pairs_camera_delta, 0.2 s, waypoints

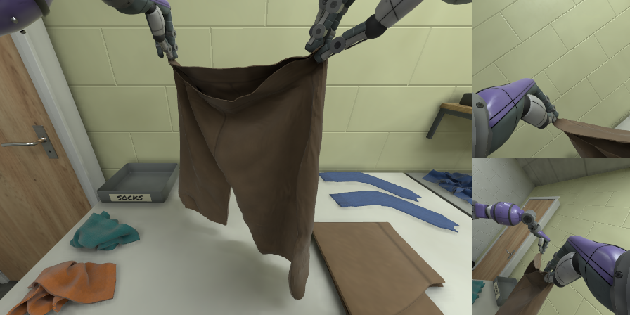R 106 -142 229, -54 42 73, -54 -84 9, 0, tips 15 37 125, 22 52 126, 3 52 126, -13 47 122. L -150 -242 423, 8 54 83, -15 83 -53, 0, tips 13 -44 123, 21 -47 125, 6 -51 126, -13 -47 122. Base. Head 0 27. Camera 1299, 0 -89 -45

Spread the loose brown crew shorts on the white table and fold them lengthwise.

R: position x=-1 y=+1 z=-3 rotation rx=+0.3 ry=-0.1 rz=+0.2 thumb thumb_x=+6 thumb_y=+43 thumb_z=-25 index index_x=-4 index_y=-26 index_z=-14 middle middle_x=+1 middle_y=-13 middle_z=-8 ring ring_x=+0 ring_y=+0 ring_z=+0 | L: position x=+4 y=-1 z=+1 rotation rx=+0.3 ry=+0.9 rz=+0.5 thumb thumb_x=+7 thumb_y=-36 thumb_z=-21 index index_x=-3 index_y=+22 index_z=-12 middle middle_x=-1 middle_y=+15 middle_z=-8 ring ring_x=+0 ring_y=-1 ring_z=+0 | base forward=+0 left=+0 turn_left=+0.0
